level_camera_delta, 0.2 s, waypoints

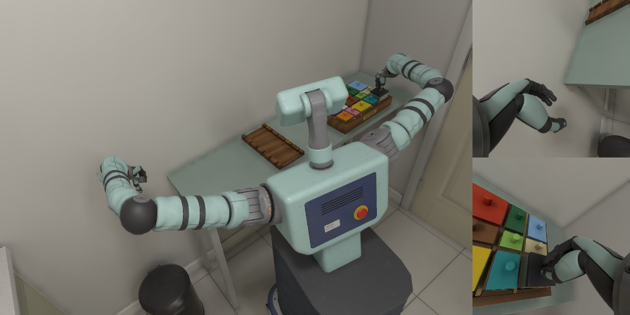R 570 878 1330, 1 100 0, -3 0 100, 6, tips 14 31 104, 20 48 104, 6 51 105. L -458 834 797, 0 100 0, 0 0 -100, 35, tips 13 -15 104, 20 -63 105, 5 -64 105. Base. Camera 978, -9 68 73, 99 13 0

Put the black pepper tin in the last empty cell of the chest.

R500512500500499500494t500512496i499495499m500492497 L500500500500500500501t500500501i500500500m500500500 B500500500
